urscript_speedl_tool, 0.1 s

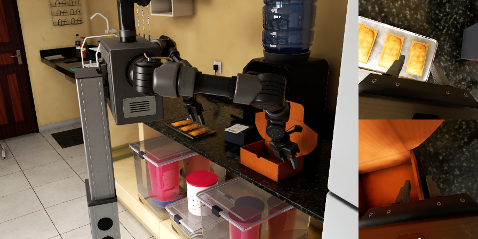R 432 686 1371, 39 89 25, 55 0 -83, 40. L 79 673 1886, 30 93 23, 60 0 -80, 67. Camera 749, -1 33 94, 100 3 0

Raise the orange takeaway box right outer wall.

speedl(in_tool([-0.002, 0.000, 0.005, 0.00, 0.00, 0.00]), a=5) # right
rq_move(254) # right
speedl(in_tool([0.000, 0.000, 0.000, 0.00, 0.00, 0.00]), a=5) # left
rq_move(99) # left
